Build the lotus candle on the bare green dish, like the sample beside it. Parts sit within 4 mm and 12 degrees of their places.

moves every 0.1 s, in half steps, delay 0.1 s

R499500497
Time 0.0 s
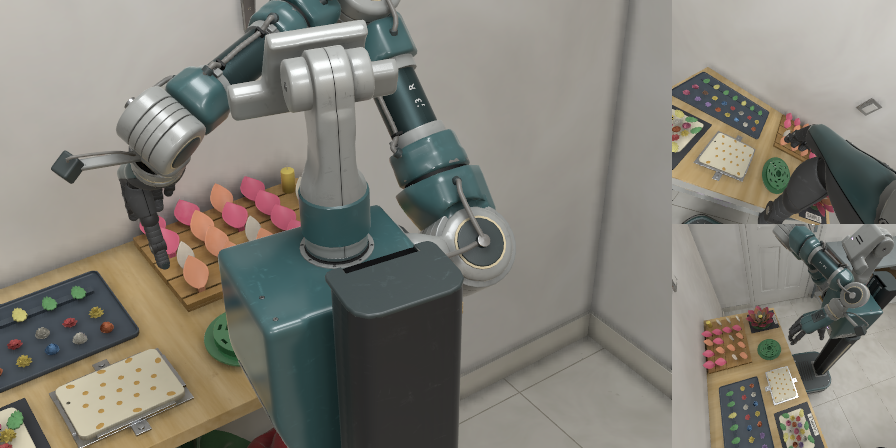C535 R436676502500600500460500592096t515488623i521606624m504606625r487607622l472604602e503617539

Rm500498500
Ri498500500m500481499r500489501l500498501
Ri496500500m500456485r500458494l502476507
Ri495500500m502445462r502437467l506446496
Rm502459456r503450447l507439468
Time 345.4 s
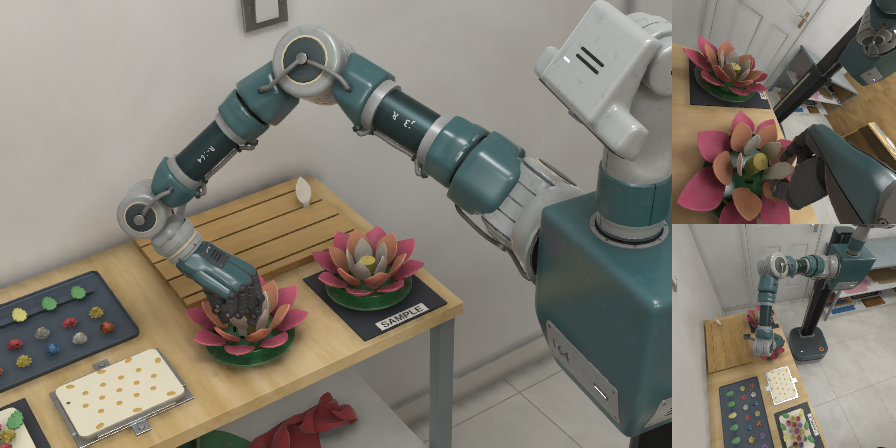C535 R453742539503600496597496474015t515526624i516567625m507545564r490542558l478541552e491645551

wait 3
R504500500
R504502500499502502500
R504506500
R504508500
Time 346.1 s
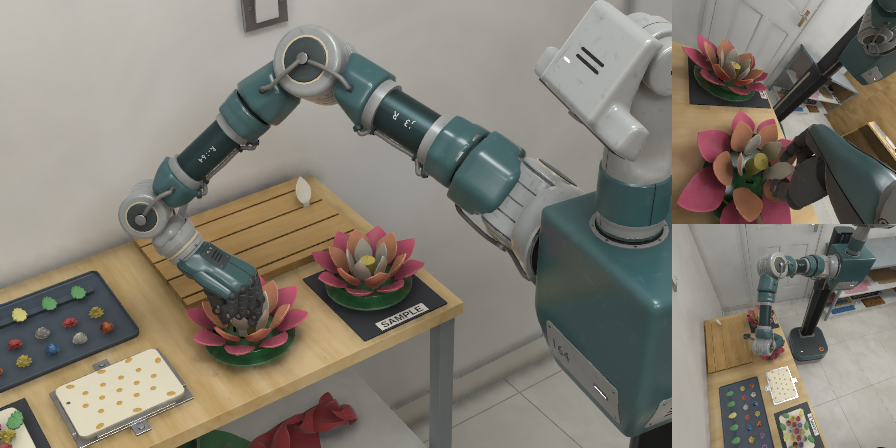C535 R454742539502600496596497473015t515526624i516567625m507545564r490542558l478541552e491645551

R503506499
hold
hold
hold
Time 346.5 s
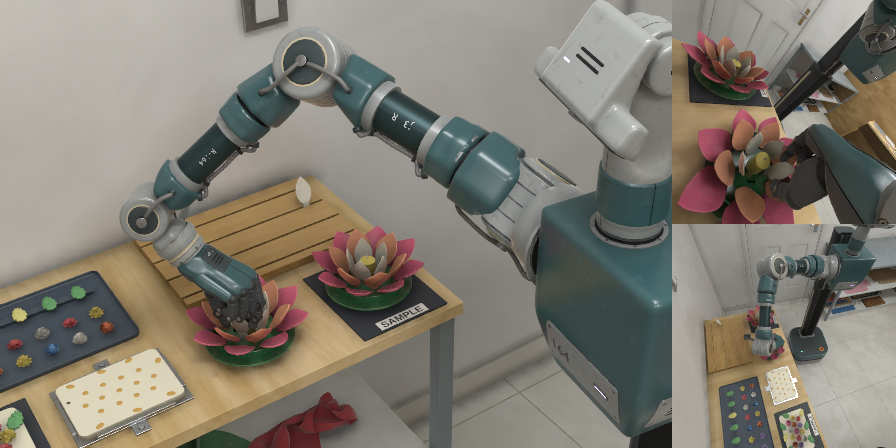C535 R454743539502600496596497473015t515526624i516567625m507545564r490542558l478541552e491646551

hold
R503500499
R503502499
R503502499
R503502499
Rt500503499i500497499
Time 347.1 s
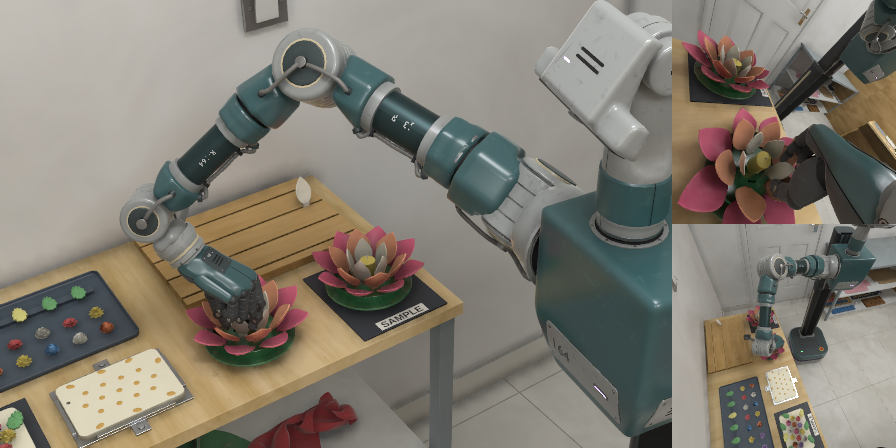C535 R454744539502600496596497473015t515526624i516567625m507545564r490542558l478541552e491646551

Rt499500500i500499500
Rt500499500i500501500
Rt500498500i500502500
Rt500498500i500502500
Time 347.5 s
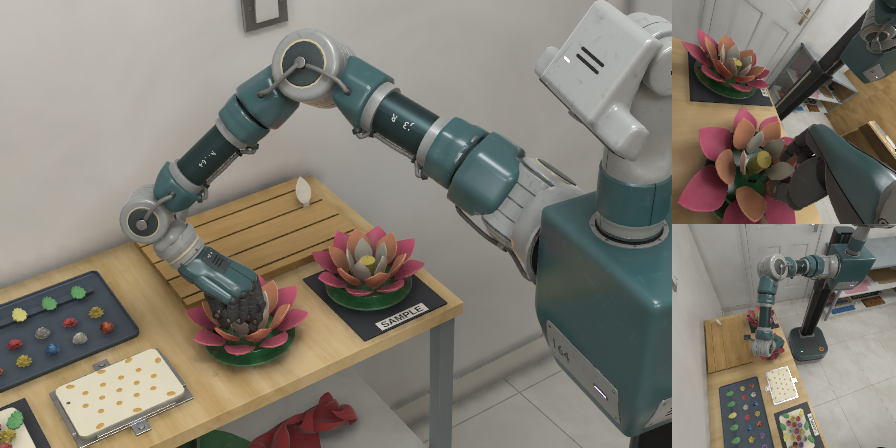C535 R454744539502600496596497473017t515524624i515568626m507545564r490542558l478541552e491646551

Rt500498500i500503500
Rm500499502r500500502l500500502
Rm500499506r500499504
Rm500499507l501498505
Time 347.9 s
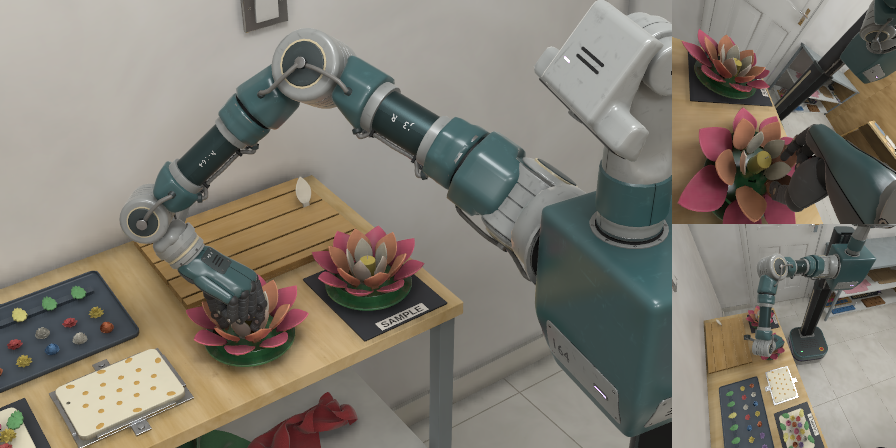C535 R454744539502600496596497473020t515522624i515571626m507544567r490541560l478541554e491646551

Rm500500506r500500504
Rm500500504r500501503l500500503
Rr500500502l500500502
Rm499500502r500500502l500500502
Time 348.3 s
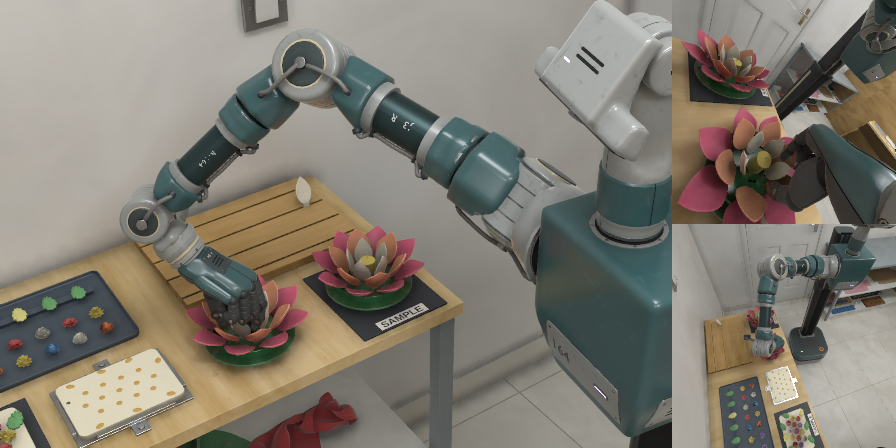C535 R454744539502600496596497473020t515522624i515572626m506543574r490541565l479539559e491646551

hold
R505496498r500499501
R504490500r500499501
R503480499
R503472499
R503466499
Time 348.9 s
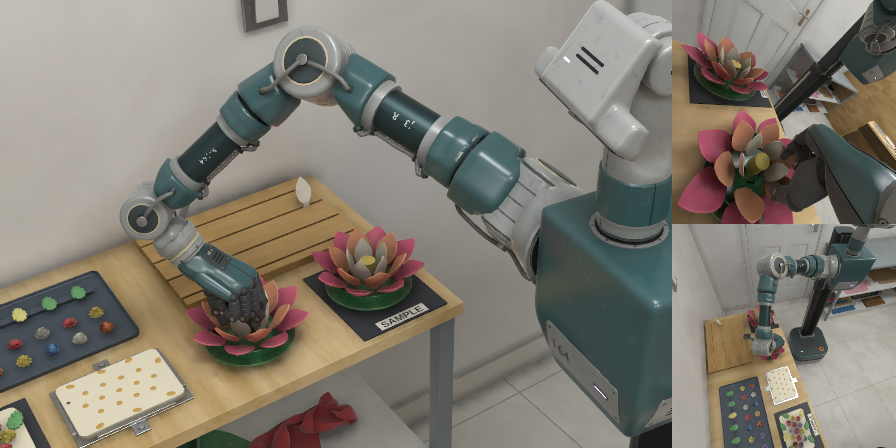C535 R454742539502600496596497473020t515522624i515572626m506543574r490540566l479539559e491645552

R504466502500502500500
R505470504500504500500
R508478517499512502500t500499500i499501500
R515486535499526502500e526500531
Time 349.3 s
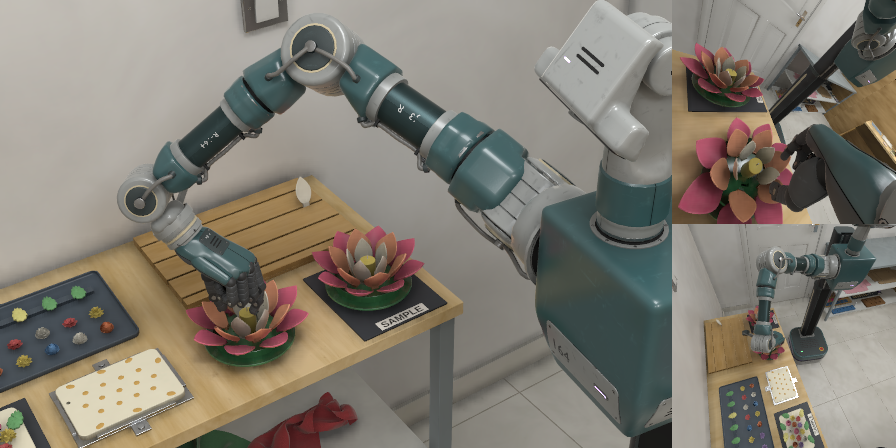C535 R454735540501600496596497471020t515522624i515572626m506543574r490540566l479539559e495642554

R520492559497544501500i500501500
R525496581497560503500
R531500594496568505500
R533500600496574505500e568512554
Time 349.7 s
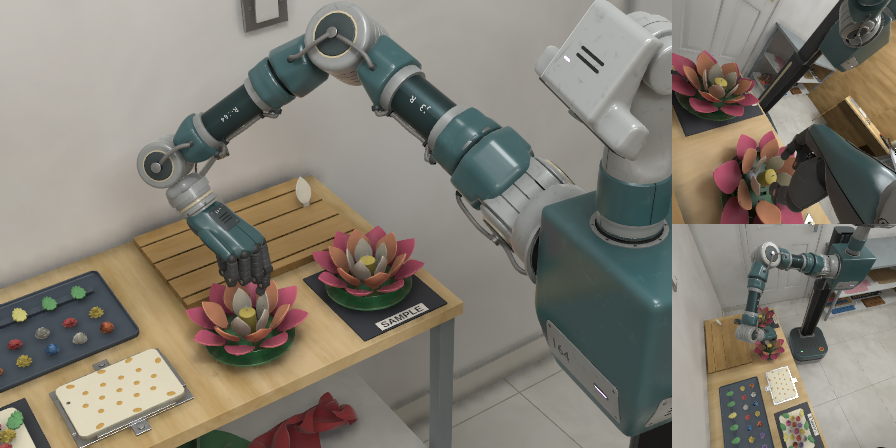C535 R458734554498600493579498439021t514521624i515573626m506543574r490540566l479539559e508644568

R533500600497576503500e556500536
R532498601498576504500
R533500604500578504500
R535500605501578507500
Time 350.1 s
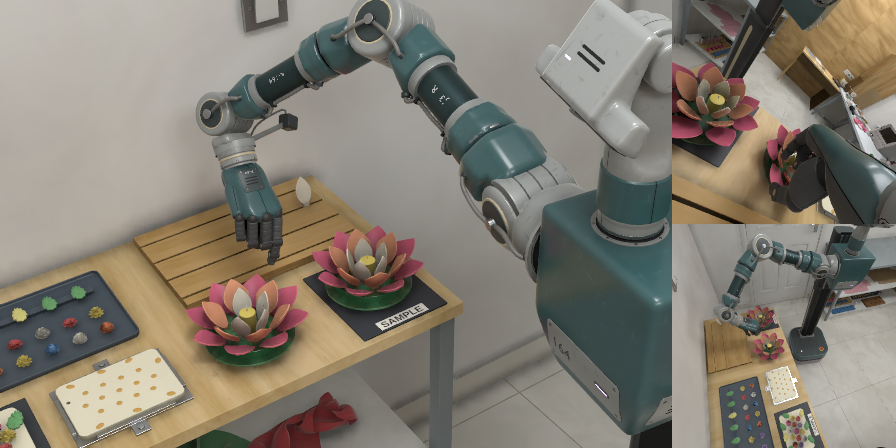C535 R464734577490599494533497406021t514521624i515573626m506543574r490540566l479539559e520642574

R535500605501576507500
R533498604502576505500
R532500601502576505500
R530500601502578505500
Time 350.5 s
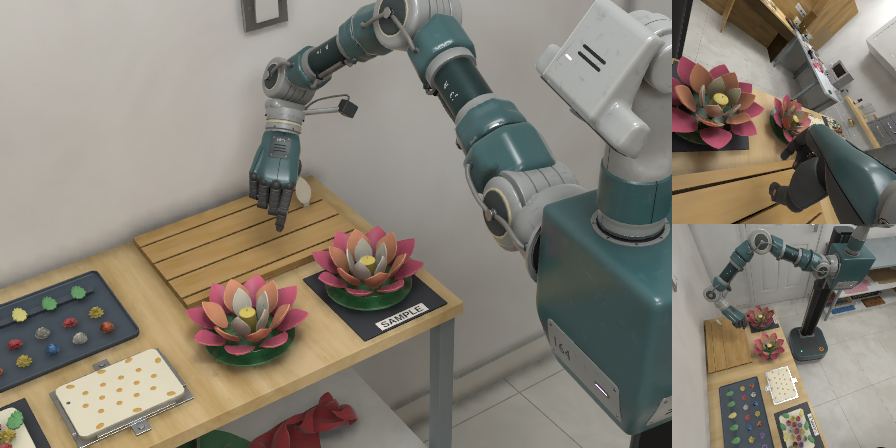C535 R470734600484599501476497403022t514521624i515573626m506543574r490540566l479539559e528640576

R531500599505576504500
R528500595505572504500
R525502583505564502500
R519506565504550502500
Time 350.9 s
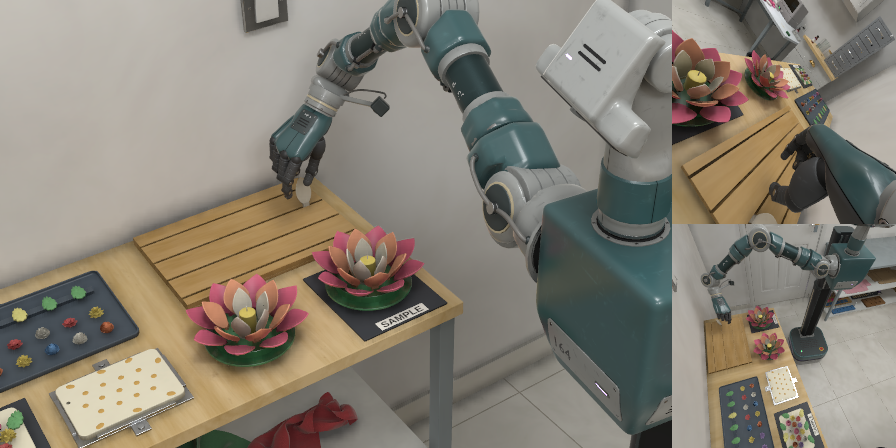C535 R477734622484598512428497431022t514521624i515573626m506543574r490540566l479539559e533640578

R512508542504534502500
R505508519502518501500
R502506505503508499500
hold
